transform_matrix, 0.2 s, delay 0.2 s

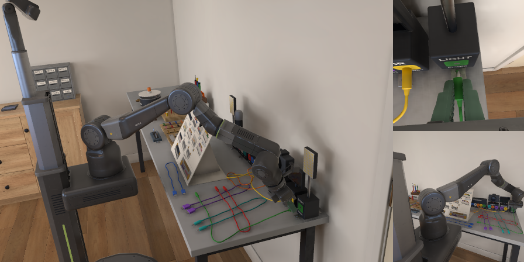R 677 -500 848, 49 -3 -87, -6 -100 0, 11. Base. Camera 25 -1458 1619, 28 89 -37, 94 -33 -7
matrix: 0.868 -0.060 0.492 0.677 -0.052 -0.998 -0.030 -0.500 0.493 0.000 -0.870 0.848; gripper: 0.011
base: 0.000 0.000 0.000

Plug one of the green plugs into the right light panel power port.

matrix: 0.868 -0.060 0.493 0.690 -0.051 -0.998 -0.030 -0.501 0.494 0.001 -0.869 0.848; gripper: 0.000
